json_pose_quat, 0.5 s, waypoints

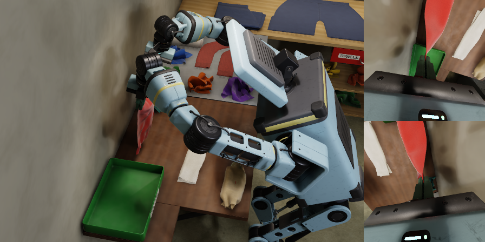R 632 -97 317, 22 10 -97, 98 -1 22, 2. L 635 117 317, 21 -6 -98, -98 -1 -21, 2. Base. Camera 260 1348 1387, 13 -74 -67, -98 -20 3
{"right": {"position": [0.632, -0.097, 0.317], "rotation": [0.041, 0.702, 0.702, 0.112], "gripper": 0.002}, "left": {"position": [0.635, 0.117, 0.317], "rotation": [0.054, -0.703, 0.702, -0.097], "gripper": 0.002}, "base": [0.000, 0.000, 0.000]}

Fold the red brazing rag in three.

{"right": {"position": [0.618, -0.101, 0.269], "rotation": [0.027, 0.703, 0.703, 0.102], "gripper": 0.000}, "left": {"position": [0.621, 0.121, 0.270], "rotation": [0.050, -0.703, 0.704, -0.083], "gripper": 0.000}}
